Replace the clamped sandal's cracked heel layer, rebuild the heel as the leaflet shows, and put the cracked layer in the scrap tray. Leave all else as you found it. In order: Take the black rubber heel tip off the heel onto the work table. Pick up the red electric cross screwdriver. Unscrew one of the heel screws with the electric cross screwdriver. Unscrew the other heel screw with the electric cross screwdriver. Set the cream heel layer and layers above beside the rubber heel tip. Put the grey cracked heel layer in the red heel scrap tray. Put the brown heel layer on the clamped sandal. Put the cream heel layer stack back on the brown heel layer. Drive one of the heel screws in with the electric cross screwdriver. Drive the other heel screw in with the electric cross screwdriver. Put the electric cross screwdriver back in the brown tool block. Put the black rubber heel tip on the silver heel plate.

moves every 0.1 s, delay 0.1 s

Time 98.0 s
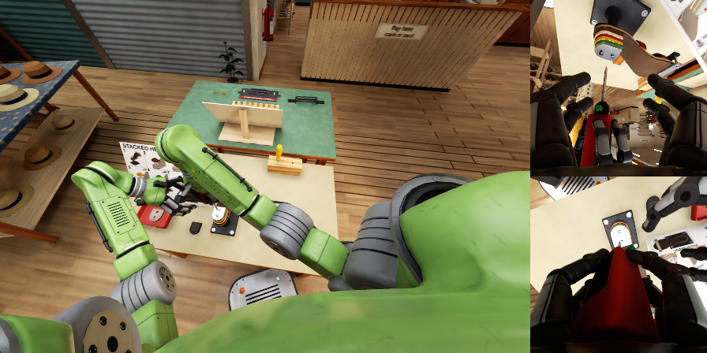C557 R449634317500600501411500545020t520482646i518518645m482517645r482482646e510600278 L429644321562577517473500596070t519543646i518457646m482457646r482543646e434613249

L503499500
L507499501
L512499502
L515499502
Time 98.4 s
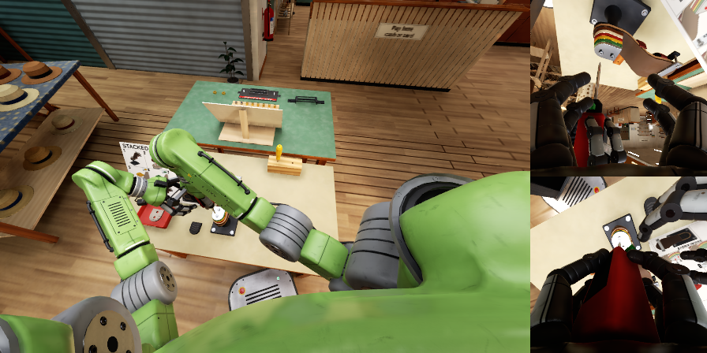C557 R449634315500600500413500550020t520482646i518518645m482517645r482482646e510600278 L430644321562577517473500596070t519543646i518457646m482457646r482543646e434614249

L514499502
L509499501
hold
L497499498
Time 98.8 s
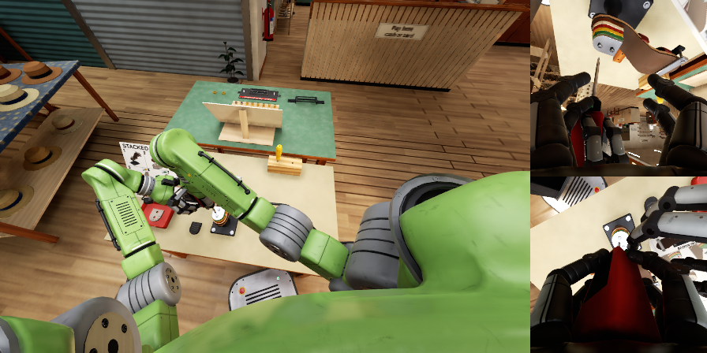C557 R449634315500600500413500550020t520482646i518518645m482516645r482482646e510600278 L434644322562577517473500596070t519543646i518457646m482457646r482543646e436616249

L491499496
L489499495
L490499496
L494499497
